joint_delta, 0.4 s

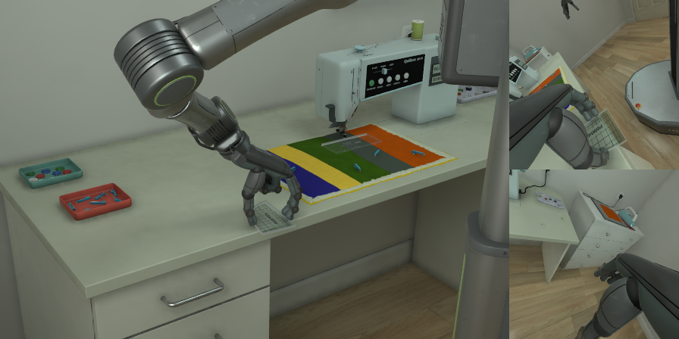R joints 9 44 116 37 -82 20, 568 -451 185, 0 0 -100, 100 0 0, 114, tips 18 -13 147, 25 124 148, 5 125 149, -15 125 145, -33 123 122. L joints -47 55 114 91 -41 -77, 154 476 20, 1 -1 -100, -57 82 -2, 61, tips 17 -16 148, 28 -94 148, 7 -95 148, -11 -48 77, -25 -47 69. Torso joints 818. Camera -1150 254 710, 90 18 -41, 20 -98 0

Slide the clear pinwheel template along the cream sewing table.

R500501501500500501500 L493491507487504509498t501498500i500502500m500502500r500500500l500500500
